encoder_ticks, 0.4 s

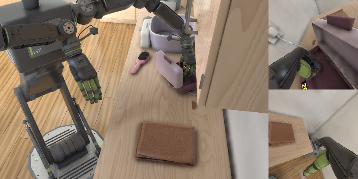R joints 122 16 -101 112 -100 80 -82, 428 20 328, 0 0 -100, 100 0 0, 96, tips 15 -12 123, 21 106 124, 4 106 125, -13 107 122, -28 104 102. L joints 49 91 -88 63 160 -47 -76, 338 620 62, -4 -18 -98, -97 24 -1, 23, tips 15 -27 124, 21 -64 125, 4 -65 125, -12 -59 122, -28 -60 109. Torso joints 442. Camera 1118 -301 991, -59 45 -67, 60 80 0
3431,2226,895,3327,911,2961,1118,96,15,-12,123,21,106,124,4,106,125,-13,107,122,-28,104,102,2603,3082,1047,2764,3866,1515,1178,23,15,-27,124,21,-64,125,4,-65,125,-12,-59,122,-28,-60,109,442

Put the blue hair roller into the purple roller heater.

3430,2224,895,3325,911,2961,1117,96,15,-12,123,21,106,124,4,106,125,-13,107,122,-28,104,102,2598,3072,1045,2751,3877,1514,1167,8,15,-42,120,20,-55,123,4,-59,123,-12,-58,122,-28,-60,109,441
